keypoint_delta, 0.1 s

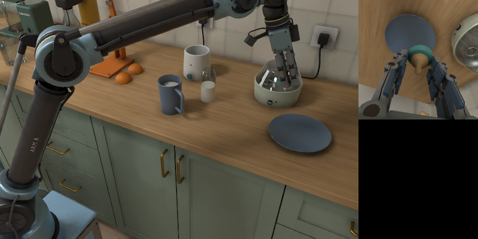R 311 475 827, 33 94 -8, 24 0 97, 44. Camera 673, -2 61 79, 100 2 0

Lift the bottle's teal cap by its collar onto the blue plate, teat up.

R536526471503500504501500493
